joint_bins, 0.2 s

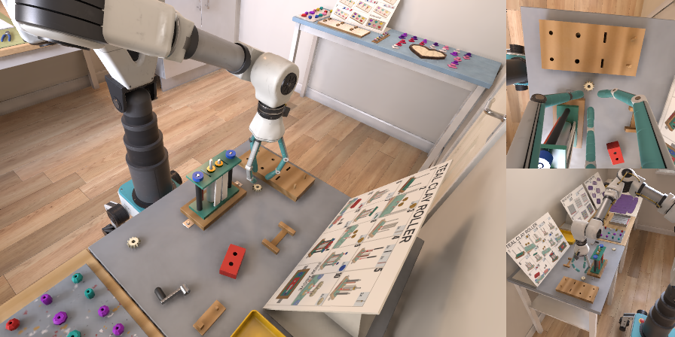R joints 115 16 -118 109 104 -64 109, 528 29 74, -1 -1 -100, 91 -42 -1, 33, tips 0 -23 199, 20 11 200, -20 11 199. Torso joints 306. Base. Camera 835 -450 637, -41 60 -69, 76 64 10

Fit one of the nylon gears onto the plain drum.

122 126 124 129 117 134 131 48 128 128 128 128 128 128 128 128 128 128 128 128 128
